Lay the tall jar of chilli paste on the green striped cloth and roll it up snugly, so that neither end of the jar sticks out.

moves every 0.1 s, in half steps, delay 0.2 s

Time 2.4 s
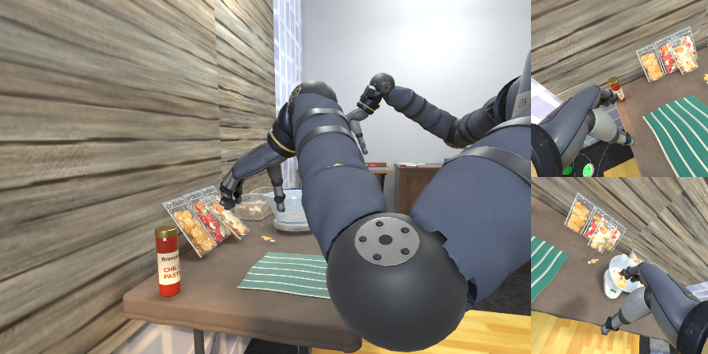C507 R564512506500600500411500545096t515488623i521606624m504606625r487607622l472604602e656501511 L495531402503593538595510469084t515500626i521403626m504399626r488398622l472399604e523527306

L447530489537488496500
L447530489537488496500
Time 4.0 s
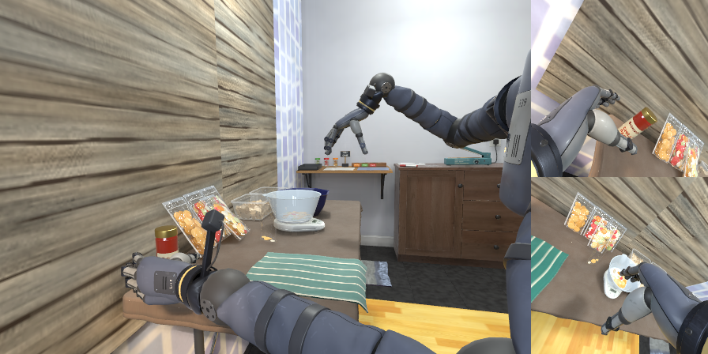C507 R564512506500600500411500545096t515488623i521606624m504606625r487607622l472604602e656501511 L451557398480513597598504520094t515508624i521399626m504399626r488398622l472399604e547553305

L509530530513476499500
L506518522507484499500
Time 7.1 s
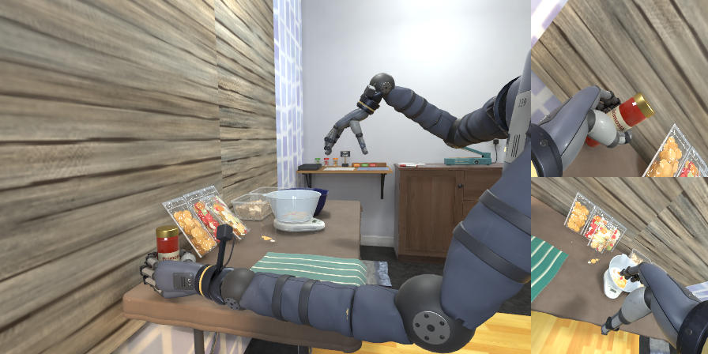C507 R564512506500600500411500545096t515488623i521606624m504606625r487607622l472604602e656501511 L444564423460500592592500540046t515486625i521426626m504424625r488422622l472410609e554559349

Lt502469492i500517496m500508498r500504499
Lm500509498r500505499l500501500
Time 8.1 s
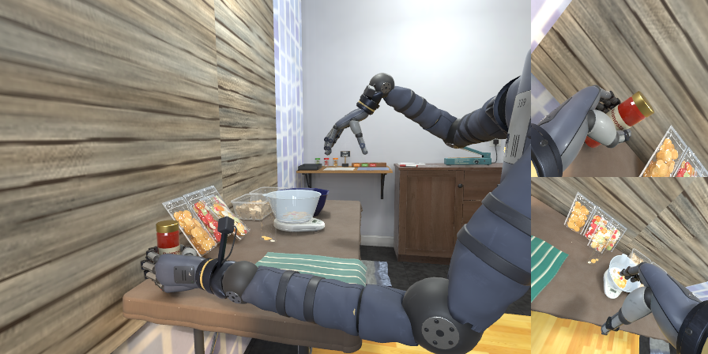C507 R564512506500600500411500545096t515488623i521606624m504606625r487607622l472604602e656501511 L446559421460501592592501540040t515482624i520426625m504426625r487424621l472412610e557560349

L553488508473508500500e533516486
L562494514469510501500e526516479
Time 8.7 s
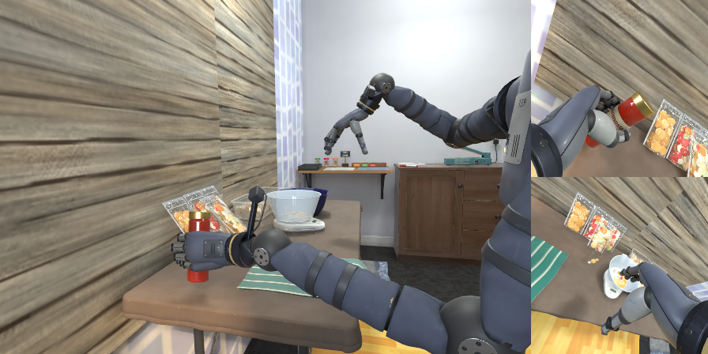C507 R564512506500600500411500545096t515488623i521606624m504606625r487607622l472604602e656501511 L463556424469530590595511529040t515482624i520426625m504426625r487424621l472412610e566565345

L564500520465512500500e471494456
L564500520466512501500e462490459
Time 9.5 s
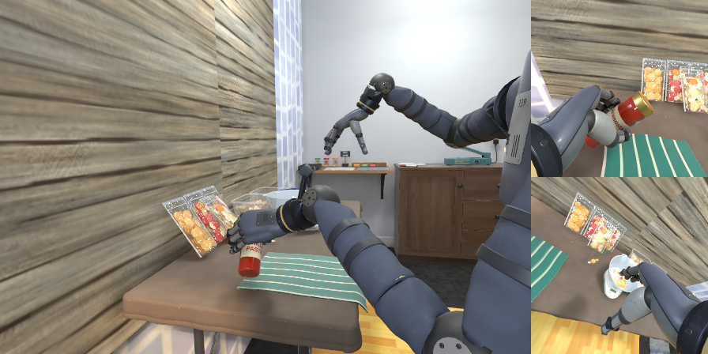C507 R564512506500600500411500545096t515488623i521606624m504606625r487607622l472604602e656501511 L493558432482572567598520505040t515482624i520427625m504426625r487424621l472412610e555562332

L566514521465512500500e462474527
L566516521465512500500e477482537
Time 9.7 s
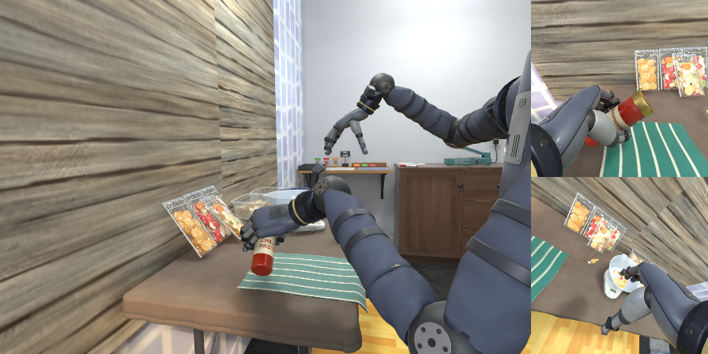C507 R564512506500600500411500545096t515488623i521606624m504606625r487607622l472604602e656501511 L500560434485581557598520498040t515482624i520427625m504426625r487424621l472412610e552560333

L566520521466512499500t501470491i500518496m501509498e495490548
L564520523466512499500e503492551
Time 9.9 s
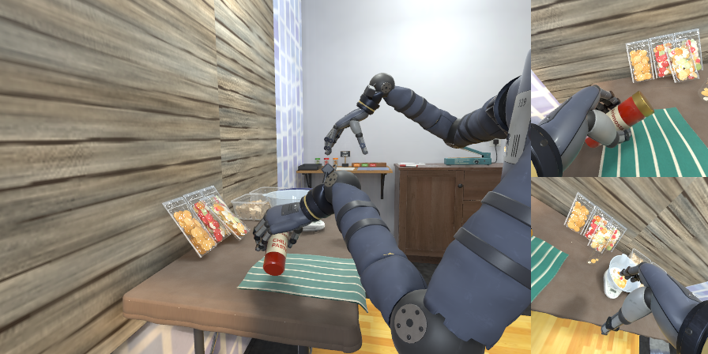C507 R564512506500600500411500545096t515488623i521606624m504606625r487607622l472604602e656501511 L508562436487588546598519491040t515482624i520427625m504426625r487424621l472412610e547557336

L566522521465510500500e507492556
L566522521465510500500e509490557
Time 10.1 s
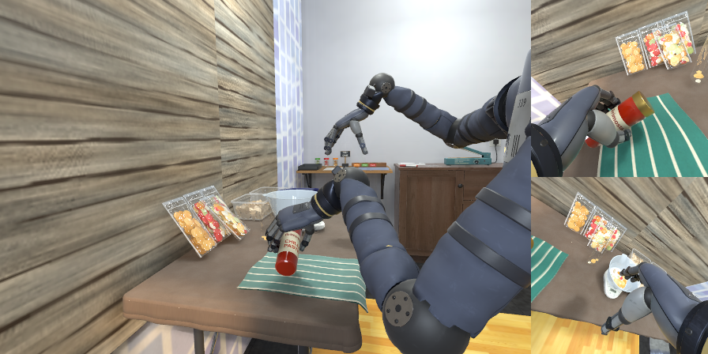C507 R564512506500600500411500545096t515488623i521606624m504606625r487607622l472604602e656501511 L515565438489593535597517485040t515482624i521427625m504426625r487424621l472412610e547556341

L564522523467510500500
L557518521470510500500
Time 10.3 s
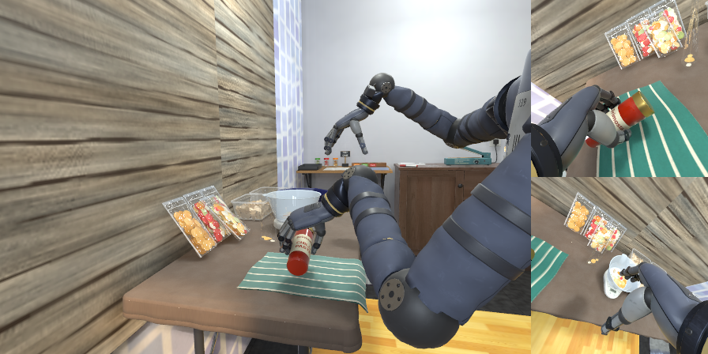C507 R564512506500600500411500545096t515488623i521606624m504606625r487607622l472604602e656501511 L522568440490597523597515479040t515482624i521427625m504426625r487424621l472412610e548556347

L545514513477508499500e505488538
L529508508486506499500e496488525
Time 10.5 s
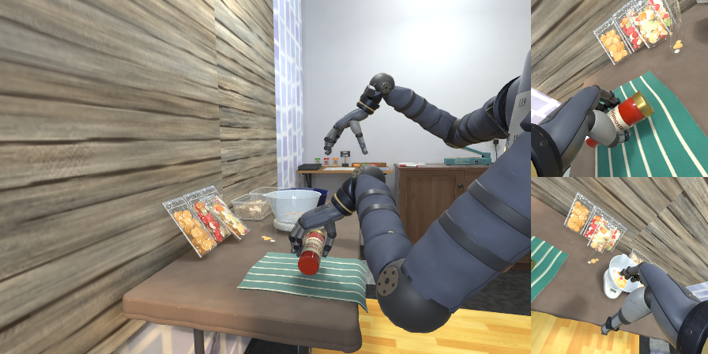C507 R564512506500600500411500545096t515488623i521606624m504606625r487607622l472604602e656501511 L529570442491599511596512474040t515482624i521427625m505426625r487424621l472412610e549555353

L514502503492502500500e495492513
hold
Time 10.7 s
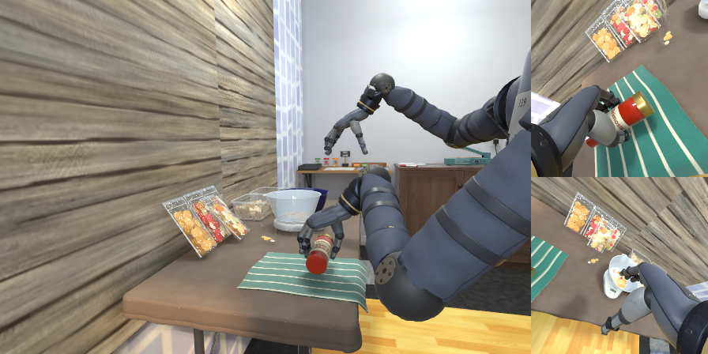C507 R564512506500600500411500545096t515488623i521606624m504606625r487607622l472604602e656501511 L533572443491600504595510471040t515482624i521427625m505426625r487424621l472412610e550553357

hold
hold
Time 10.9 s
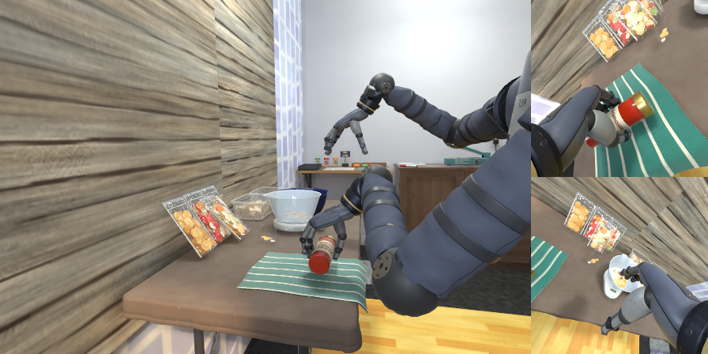C507 R564512506500600500411500545096t515488623i521606624m504606625r487607622l472604602e656501511 L534572443491600501595509470040t515482624i521427625m505426625r487424621l472412610e549552359

L500504500
L500514500e489494497
L500522497496500501500e483490496
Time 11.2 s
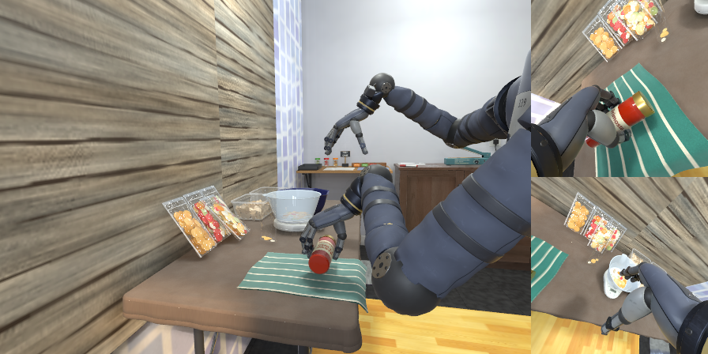C507 R564512506500600500411500545096t515488623i521606624m504606625r487607622l472604602e656501511 L534572443491600501595509470040t515482624i521427625m505426625r487424621l472412610e549552359

L497526497494498503500e490494498
L499524499496498501500e499500499
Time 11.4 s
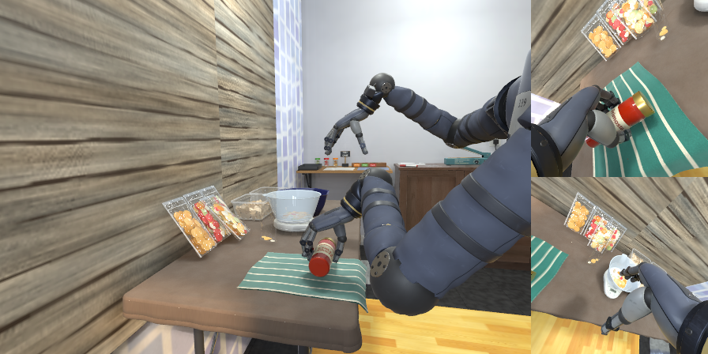C507 R564512506500600500411500545096t515488623i521606624m504606625r487607622l472604602e656501511 L534575443491600501595509470040t515482624i521427625m505426625r487424621l472412610e549552359

L501514499
L501506499
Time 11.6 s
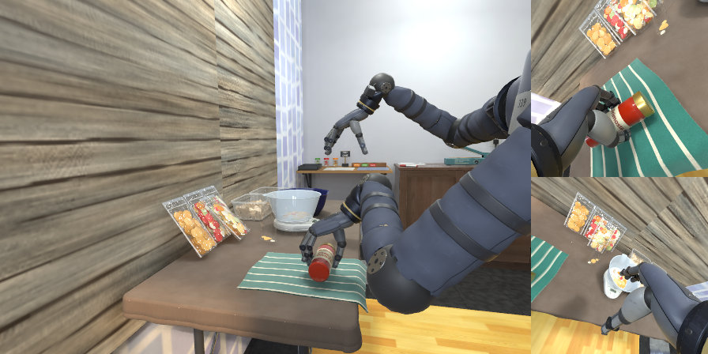C507 R564512506500600500411500545096t515488623i521606624m504606625r487607622l472604602e656501511 L534578443490599498595509470040t515482624i521427625m505426625r487424621l472412610e547551359

hold
hold
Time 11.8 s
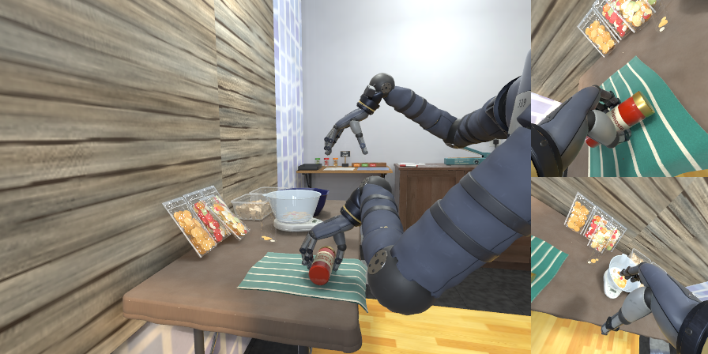C507 R564512506500600500411500545096t515488623i521606624m504606625r487607622l472604602e656501511 L534579443490600498595509470040t515482624i521427625m505426625r487424621l472412610e548551359

hold
Rt500508501i500492501m500492500r500492500l500494503 L500500500t500484497i500509498m500505499r500502500
Rt500505501i500494501m500499500r500494500l500496502 Lt500499500i500501500m500501500r500501500l500499500
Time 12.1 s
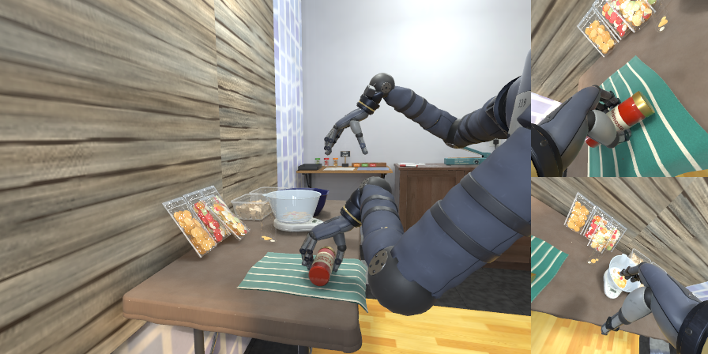C507 R564512506500600500411500545096t515488623i521606624m504606625r487607622l472604602e656501511 L534580443490600498595509470040t515482624i521427625m505426625r487424621l472412610e548552358

Rt500515503i500492502m500494500r500492500l500495503 Lt500501500i500498500m500499500r500499500
Rt500506500i500495500m500495500l500499501 Lt500502500i500497500m500497500r500497500l500497499
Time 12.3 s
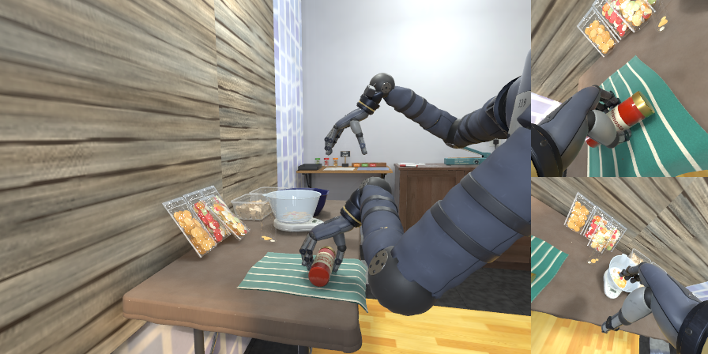C507 R564512506500600500411500545093t515493624i521600625m504602625r488602622l472601604e656501511 L534580443490600498595509470041t515482624i521426625m504425625r487424622l472412610e548552358

Ri500496500m500495500r500495500l500496502 Lt500502500i500496500m500496500r500495500l500496499
Ri500499499m500495500r500498500l500497501 Lt500507500i500493500m500492500r500492500l500493497
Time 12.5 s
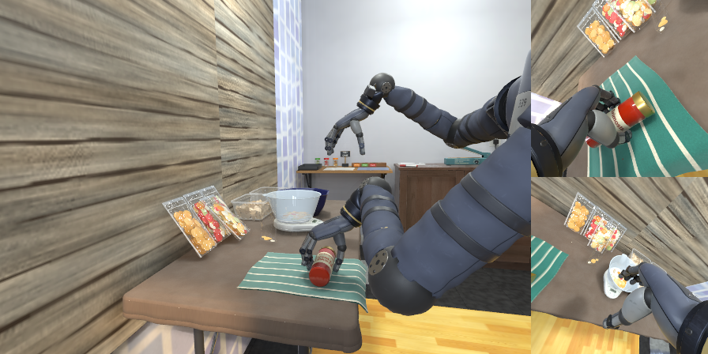C507 R564512506500600500411500545085t515499626i521597626m504600625r488598622l472599605e656501511 L534580443490600498595509470045t516484624i521425625m504424625r487423622l472412609e548552358

Rt500507500i500498500r500499500 Lt500514500i500485500m500485500r500485500l501492496
Rt500499500i500500499m500498500l500501500 Lt500514500i500485500m500486500r500487500l499488494
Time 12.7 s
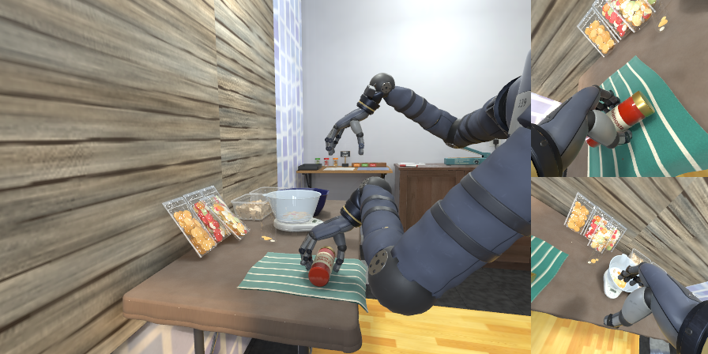C507 R564512506500600500411500545080t515500625i521594626m504597625r488595622l472596606e656501511 L534580443490600498595509470049t516486624i521422625m504422625r487420622l472409609e548552359

Ri500501500
Ll499494497
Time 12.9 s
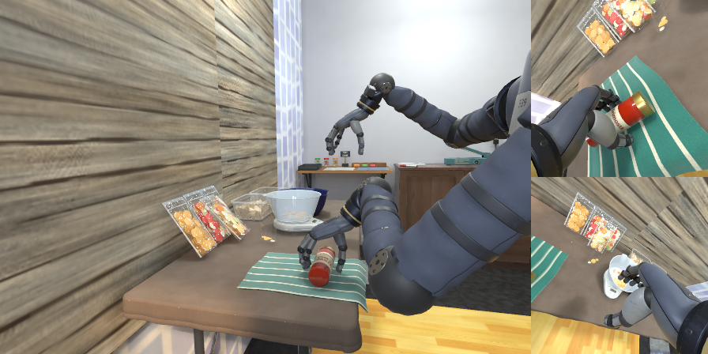C507 R564512506500600500411500545075t515503625i521593626m504594625r488595622l473593608e656501511 L534580443490599498595509470068t515495625i521412625m504412625r487410622l473406607e548552359

Lr500499500l499498499
Ll499500500
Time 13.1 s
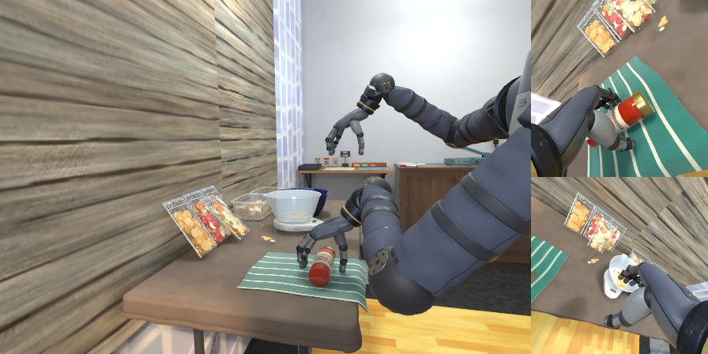C507 R564512506500600500411500545079t515500625i521594625m504594625r488595622l472595607e656501511 L534580443490600498595509470079t516500624i521406625m504407625r487406622l473400605e548552359

Ll500502501
Ll500503501
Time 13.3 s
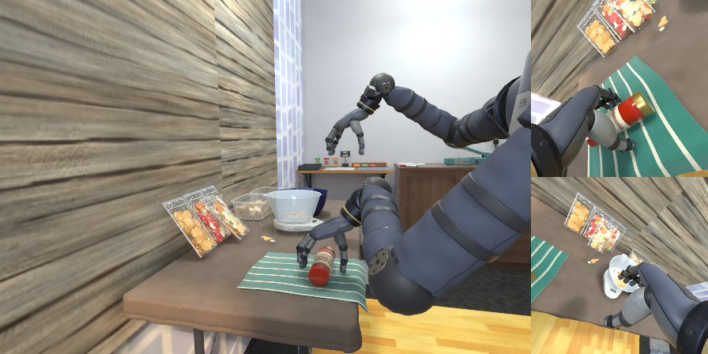C507 R564512506500600500411500545080t515499624i521595626m504594625r488595622l472596607e656501511 L534580443490599498595509470080t516501624i521406625m504406625r487406622l472401605e548552359

L500494500
L500484500
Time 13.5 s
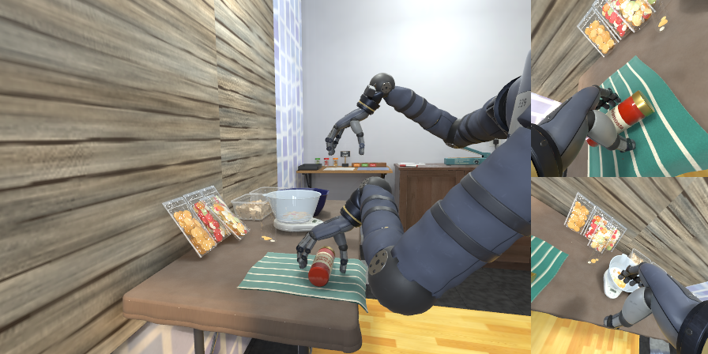C507 R564512506500600500411500545080t515499624i521595626m504594625r488595622l472596607e656501511 L534580443490600498595509470080t516501624i521406625m504406625r487405622l473403606e548552359

L500468497
L502450496501500501500
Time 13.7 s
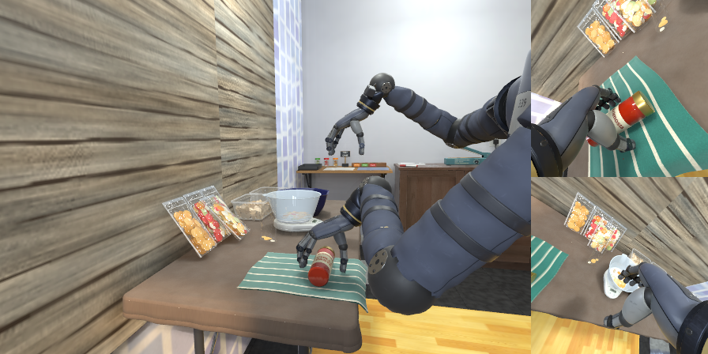C507 R564512506500600500411500545080t515499624i521595626m504594625r488595622l472596607e656501511 L534579443490599498595509470080t516501624i521406625m504406625r487405622l473407608e548551359

L508446488503502506500
L514458474507506513500
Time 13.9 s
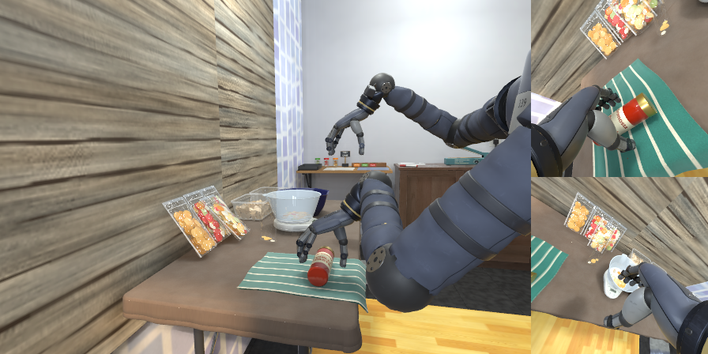C507 R564512506500600500411500545080t515499624i521595626m504594625r488595622l472596607e656501511 L534575442490599498595509471080t516501624i521406625m504406625r487405622l473408608e547551359

L519480461510510520500
L525502450512512525500e484512438
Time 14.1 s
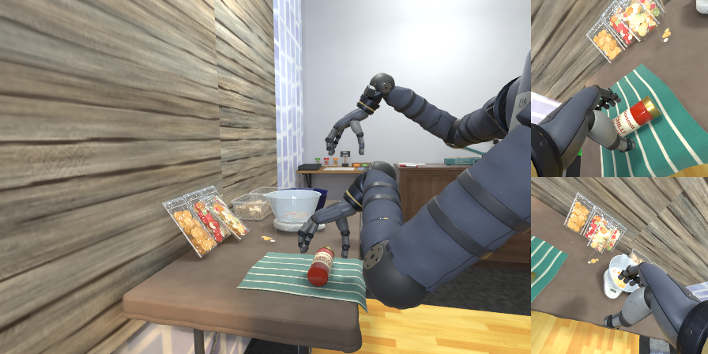C507 R564512506500600500411500545080t515499624i521595626m504594625r488595622l472596607e656501511 L535569441487599500594513469080t516501624i521406625m504406625r487405622l473408608e546550360

L528512445513512526500
L527514443516512526500
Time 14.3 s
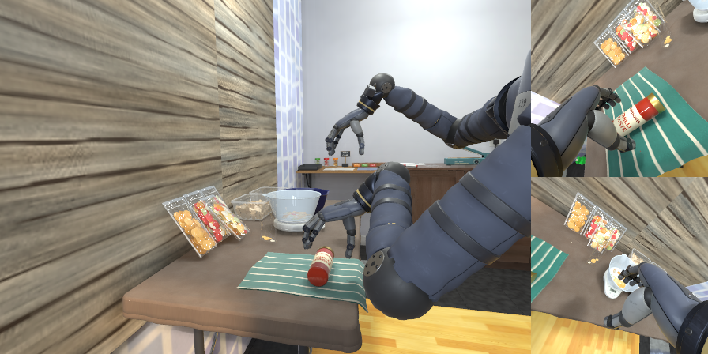C507 R564512506500600500411500545080t515499624i521595626m504594625r488595622l472596607e656501511 L537567436478597505591522466080t516501624i521406625m504406625r487405622l473408608e545551355

L529516443516512526500
L529516443514512528500
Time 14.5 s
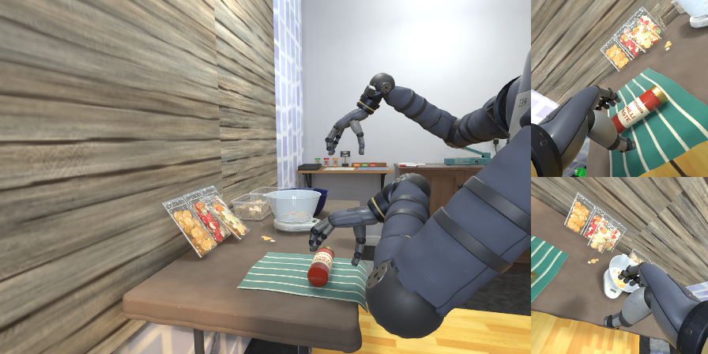C507 R564512506500600500411500545080t515499624i521595626m504594625r488595622l472596607e656501511 L540568430469594512587534463080t516501624i521406625m504406625r487405622l473408608e543552347

L528516445514512528500e493500433
L525516447514512525500e491496437
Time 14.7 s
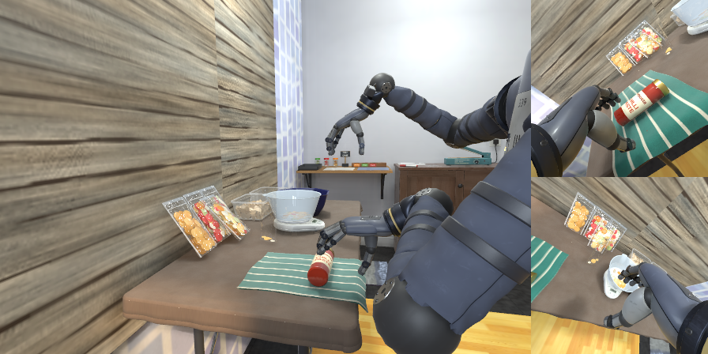C507 R564512506500600500411500545080t515499624i521595626m504594625r488595622l472596607e656501511 L543570424460589519581545462080t516501624i521406625m504406625r487405622l473408608e543554339

L520514457512510522500
L514510468508508515500
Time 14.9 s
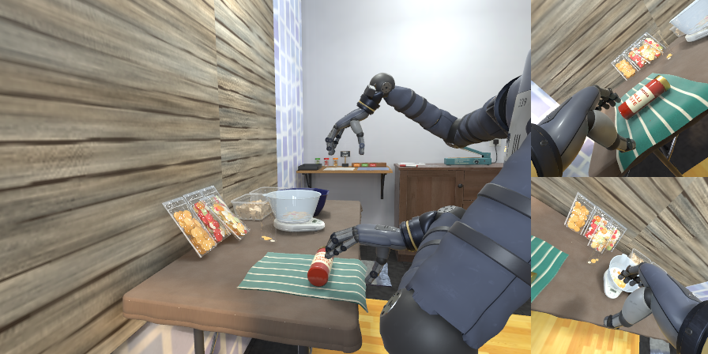C507 R564512506500600500411500545080t515499624i521595626m504594625r488595622l472596607e656501511 L546571418451583526574555461080t516501624i521406625m504406625r487405622l473408608e542554331

L508506482504504507500
hold
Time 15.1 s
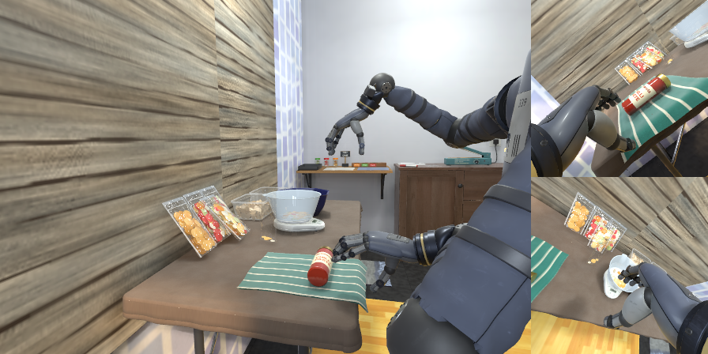C507 R564512506500600500411500545080t515499624i521595626m504594625r488595622l472596607e656501511 L548572414446578531568562461080t516501624i521406625m504406625r487405622l473408608e542554325

L501502499500500500500
L500500500
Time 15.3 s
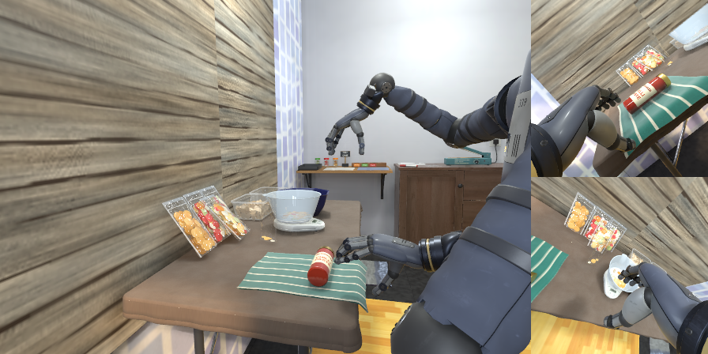C507 R564512506500600500411500545080t515499624i521595626m504594625r488595622l472596607e656501511 L548573413445577533566564461080t516501624i521406625m504406625r487405622l473408608e542554323

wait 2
R497502497499500501500
R493506493494502503500
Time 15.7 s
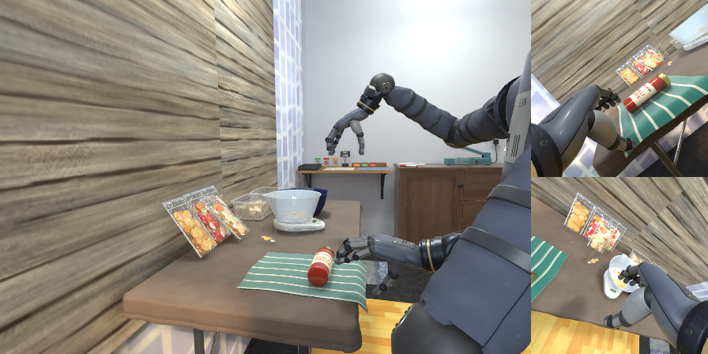C507 R564512506500600500411500545080t515499624i521595626m504594625r488595622l472596607e656501511 L548573413445577533566564461080t516501624i521406625m504406625r487405622l473408608e542554322

R489508485488504505500
R485512478484506506500
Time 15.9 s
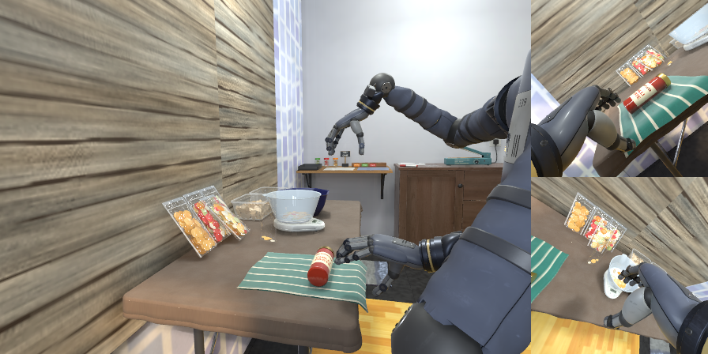C507 R564512506500600500411500545080t515499624i521595626m504594625r488595622l472596607e656501511 L548573413445577533566564461080t516501624i521406625m504406625r487405622l473408608e542554322

R481516474481508509500
R479520468477510510500e504506499
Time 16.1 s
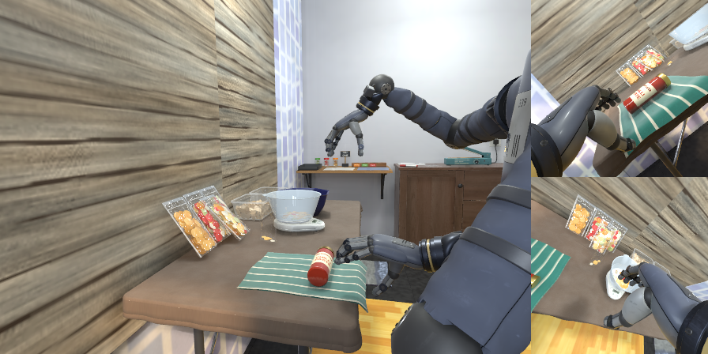C507 R563513504498600495411500546080t515499624i521595626m504594625r488595622l472596607e656502510 L548573413445577533566564461080t516501624i521406625m504406625r487405622l473408608e542554322

R476520462471512510500e501506499
R475520458464516511500e497514497
